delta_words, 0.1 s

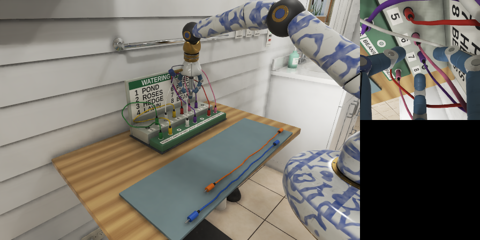R 40 300 945, -2 97 23, -2 -23 97, 42, tips 0 -30 147, 25 14 147, -25 14 147. Base. Camera 446, -1 42 91, 100 1 0

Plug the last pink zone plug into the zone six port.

R right 6 up 32 near 20 tipaway 0 close 5t500502500i497498500m503499499
